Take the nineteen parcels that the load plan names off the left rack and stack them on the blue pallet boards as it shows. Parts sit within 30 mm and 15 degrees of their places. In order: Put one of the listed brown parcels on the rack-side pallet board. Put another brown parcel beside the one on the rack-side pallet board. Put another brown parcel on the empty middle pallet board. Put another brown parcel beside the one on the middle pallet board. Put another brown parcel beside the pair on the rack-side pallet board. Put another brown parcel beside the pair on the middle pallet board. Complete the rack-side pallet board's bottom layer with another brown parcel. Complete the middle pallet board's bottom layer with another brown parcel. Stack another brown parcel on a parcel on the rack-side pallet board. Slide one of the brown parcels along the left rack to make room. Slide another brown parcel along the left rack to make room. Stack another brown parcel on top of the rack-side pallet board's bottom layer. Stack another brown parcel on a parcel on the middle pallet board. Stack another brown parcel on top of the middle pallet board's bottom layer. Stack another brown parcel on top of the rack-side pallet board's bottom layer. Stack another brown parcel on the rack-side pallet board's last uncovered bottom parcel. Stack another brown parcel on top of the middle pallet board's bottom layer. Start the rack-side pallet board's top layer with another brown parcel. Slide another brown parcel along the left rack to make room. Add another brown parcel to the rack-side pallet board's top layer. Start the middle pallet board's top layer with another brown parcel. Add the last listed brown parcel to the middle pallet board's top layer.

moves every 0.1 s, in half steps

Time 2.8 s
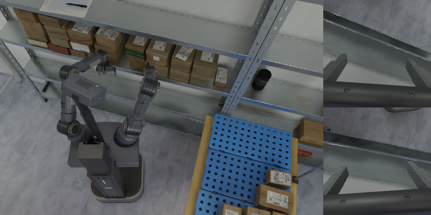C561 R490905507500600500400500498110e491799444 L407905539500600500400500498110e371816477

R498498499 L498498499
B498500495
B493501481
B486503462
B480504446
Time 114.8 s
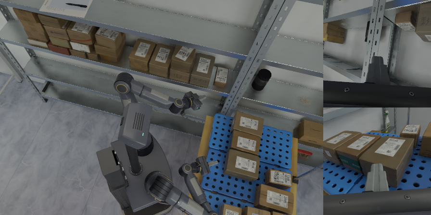C561 R601905373591526532531506405000e579894284 L575835452579537549444508583000e458787442

R520474555502476487500e533414513
R521470561502474487500e533400515
R521468561501474488500e528398516
R522462564501472491500e521388522
R524458565501472491500e514380526
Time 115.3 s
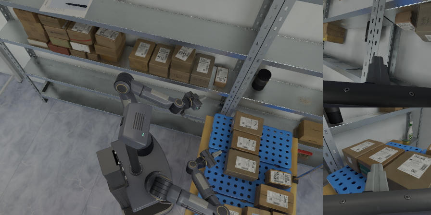C561 R607896389584517552553503415000e587870288 L575835452579537550444508583000e457787442

R524450565498472492500e505368532
R523444562497474493500e494370530
R521436561499474494500e482370534
R518428556501476496500e470374533
R515420549499478497500e458378529
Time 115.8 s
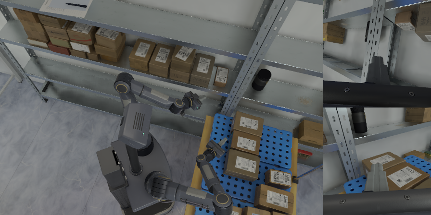C561 R613883404572513569569499428000e585837297 L575835452579537550444508583000e457787442

R512408547499482497500e449384528
R508400542501484498500e440392524
R501400537500486500500e436404519
R497394532500488500500e429412515
R490398525502490501500e433426510
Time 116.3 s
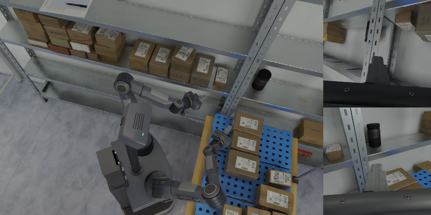C561 R615856415561512578579499439000e569810303 L575835452579537550444508583000e457787442

R485398521504490501500e431436506
R481406516504492501500e436448502
R479414512503494499500e441458501
R480426508503496499500e451466498
R479436505502496501500e458474498
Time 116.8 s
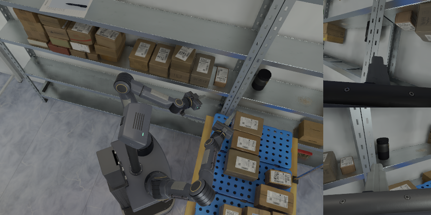C561 R610834419556510582583501444000e553796303 L575835452579537549444508583000e457787442

R484454501502496501500e469482496
R487468501
R493484500
R497494501502500501500
R498498499
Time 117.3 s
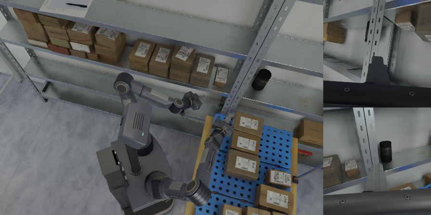C561 R609828419555510583583502445000e548794303 L575835452579537549444508583000e458787442

hold
hold
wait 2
B499500507
B498501519
B497503535
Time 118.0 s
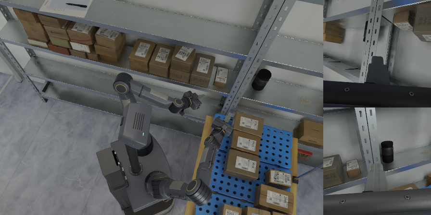C561 R607828422553510584585502447000e549794304 L573835454578537551443508581000e455787442

B497504549
B496504560
B495504568
B494505575
B493506577
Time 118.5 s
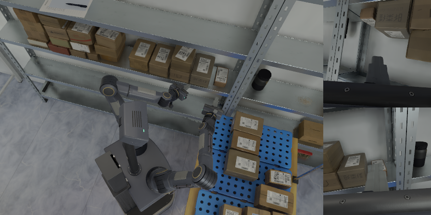C561 R588828449533510594594502466000e557794322 L548835474565537567426508567000e436787436

B493506576
B494505573
B495504564
B496503555
B497503542
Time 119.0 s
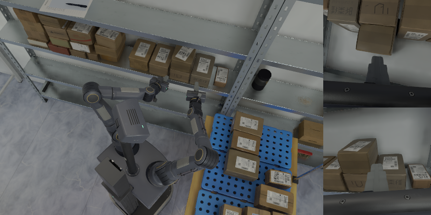C561 R563828473512510599599502488000e561794344 L518835488548537579413508549000e416787425

B498502527
B499501512
hold
hold
hold
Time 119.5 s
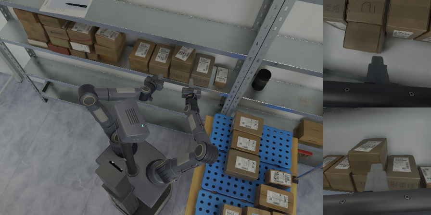C561 R554828479505510599600502495000e561794348 L509835491543537583410508543000e412787422

hold
R502508518503500499500 L504504519
R509518543506502499500 L511510544503502499500
R517534575509502497500 L519518578
R519540593512502496500 L524522596503502499500
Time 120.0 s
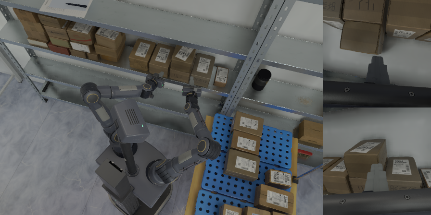C561 R556832487506506600600501494000e567798358 L511837499543536583410507544000e417787426

R520546601515502496500 L527524606503502499500
R521544597515504496500 L525524602504504498500
R516534576512504496500e521562582 L520518581
R512522554 L512512557503502499500
R505510528504500498500 L507504529
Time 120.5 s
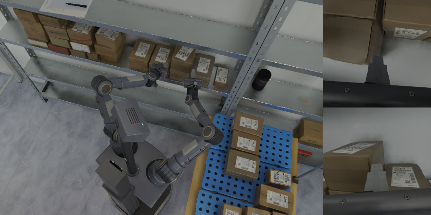C561 R561842510508496600600499492000e575815381 L517842522545534582411507546000e429788439

L500500510
hold
hold
hold
hold
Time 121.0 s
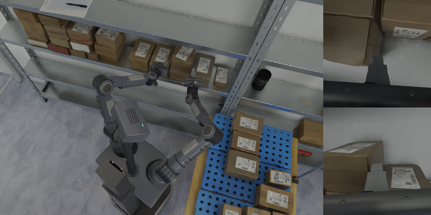C561 R562842511508495600600499492000e576816382 L518843524545534582411507546000e430789440

R509498516 L510498514
R517498536500498500500 L517496531501498498500
R521500558 L522498554
R521498565 L520500562
R517496570 L515498556
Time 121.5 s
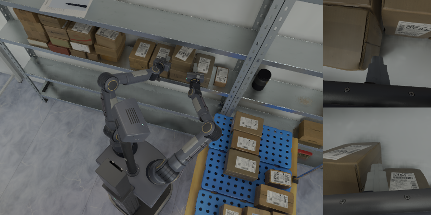C561 R566842524507495600600499493000e576822389 L522843535545534583411507545000e435791445

R517496570 L509498543
R514498565 L510498528
R509498554 L512498518
R491498535e478520536 L521498505
R474498514e478500521 L529496496
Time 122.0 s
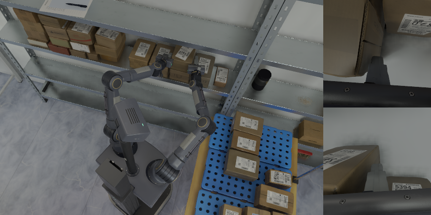C561 R568843537507496600600499493000e572832401 L526843542545533583411507545000e440793450

R468496505e478492514 L530498492
R472498502e482492512 L528498490
R469498503e486496510 L528498490
R470498501502496501500e492500509
hold
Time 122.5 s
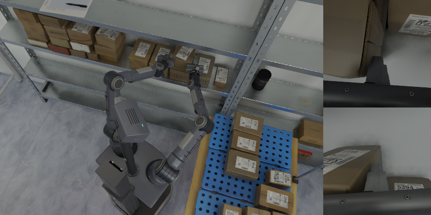C561 R567842538509495599600499491000e569830403 L528843541542534584410506543000e443794450

L526498491
hold
R467498502 L527498492
R463496501 L530496492
R463492501 L530492492
R461486497 L529484486
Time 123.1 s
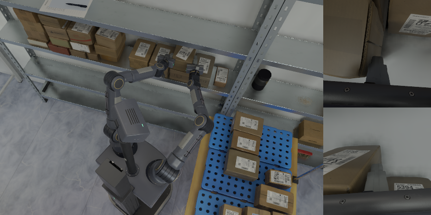C561 R567842538510496599599499490000e568829403 L528842541542534584410506543000e443794450

R458478483 L525478474
R452474464 L519474455
R445478438 L510478425
R440484418 L506484402
R436488405 L502490390
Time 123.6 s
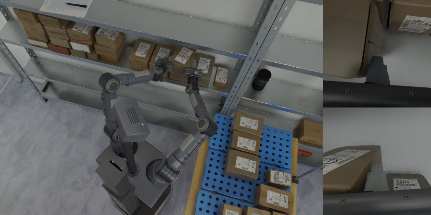C561 R563839524511495599599499489000e570820394 L524839528542534584410506542000e437790444

R436490403e508450435 L502492387
R434492399e502450433 L500494384
R433492396e499454431 L501494382
R433492396e496458432 L499494381
R431492395e490458430 L499494381
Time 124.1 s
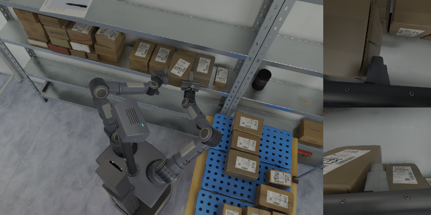C561 R556838498511495599599499489000e571807375 L517838502541534584409506542000e426787432

R431492395e484460431 L497494381
R432492400 L498496387
R437492418 L504496406
R444492440 L509496426
R452494467 L516494455
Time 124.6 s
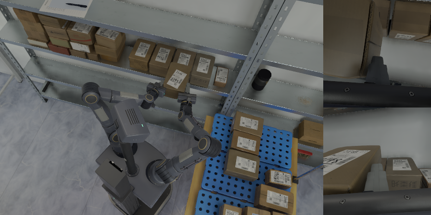C561 R551838477511495599599499489000e567798358 L512838481541534584409506542000e416787425

hold
L525496488
hold
hold
hold
B500500499
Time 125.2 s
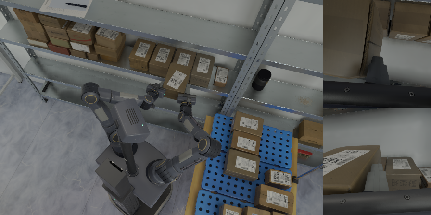C561 R550838477511496599599499489000e566798357 L512838480541534584409506542000e416787425

B499500497
B498500494
B497500491
B496500489
B495500487
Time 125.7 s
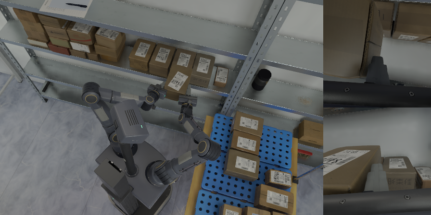C561 R552838474513496599599499487000e565798354 L514838479543534583410506544000e417787425

B495501485
B495501484
B495501483
B494500482
B494500482
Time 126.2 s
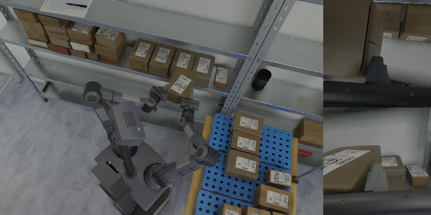C561 R557838466520496598598499480000e563798346 L519838473549534580413506550000e418787426

B494500483
B495501483
B495501484
B495500485
B495500487
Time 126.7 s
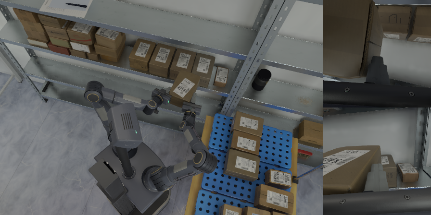C561 R561838460525496597597499475000e560798339 L523838469553534578416506554000e420787427

B496500489
B498501492
B499500495
B499500497
B499500498
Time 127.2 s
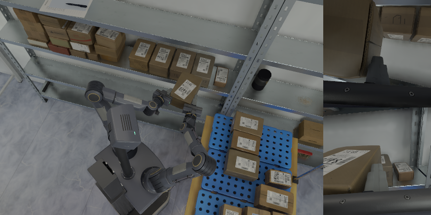C561 R563838456528496596596499472000e558798335 L525838466555534576418506556000e421787428

B499500497
B498500495
B497500493
B497500490
B496500487
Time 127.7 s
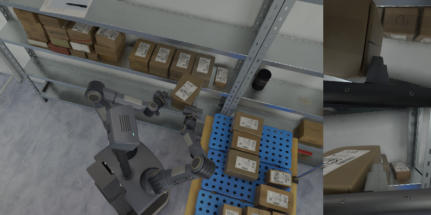C561 R564838453530496595595499470000e557798333 L527838464557534575419506558000e422787428

B496501486
B495501484
B495501483
B494500482
B494500483
